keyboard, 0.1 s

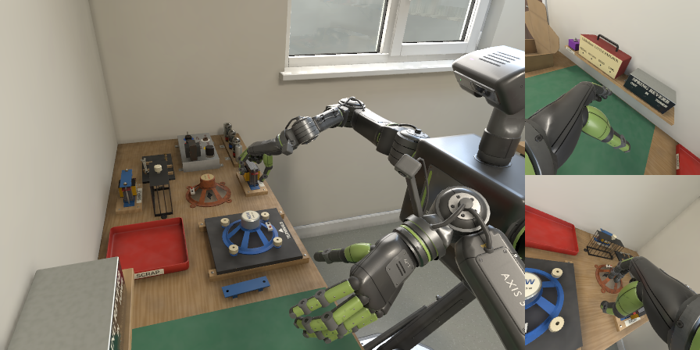R -21 537 962, -25 97 6, -92 -26 30, 48, tips 15 16 124, 24 78 125, 6 78 125, -10 41 66, -21 39 59. L 77 376 358, -77 56 31, 36 -1 93, 96, tips 15 12 123, 21 -106 124, 4 -106 125, -13 -107 122, -28 -104 102. Base. Camera 698, 1 49 87, 100 -2 0

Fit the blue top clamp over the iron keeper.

R> d1 f2 s26 k2 e3
